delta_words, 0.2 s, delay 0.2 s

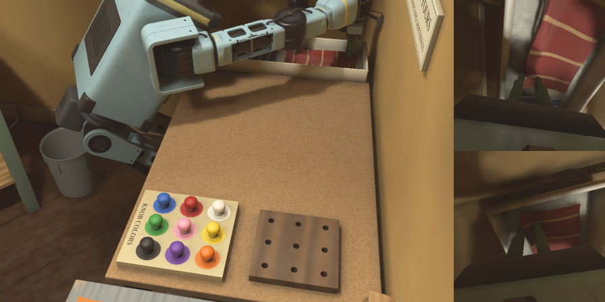R 419 894 1489, -1 100 -3, -17 -3 -98, 22. L 231 895 1526, -2 99 -12, -18 -13 -97, 22. Base. Camera 1730, -1 67 74, 100 1 0

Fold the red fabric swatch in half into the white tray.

R right 2 up 14 away 13 tipaway 1 L right 2 up 14 away 12 tipaway 2 tipright 1 B500500500
